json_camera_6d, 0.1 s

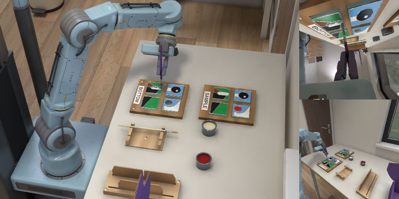R 42 -94 1667, -13 99 -6, 98 12 -16, 6. Camera 1193, -3 -72 -70
{"arm": {"position": [0.042, -0.094, 1.667], "rotation": [0.152, 0.077, 0.985, 0.979, 0.124, -0.161], "gripper": 0.006}}

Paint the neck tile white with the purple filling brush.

{"arm": {"position": [0.042, -0.093, 1.667], "rotation": [0.157, 0.077, 0.985, 0.979, 0.119, -0.165], "gripper": 0.000}}
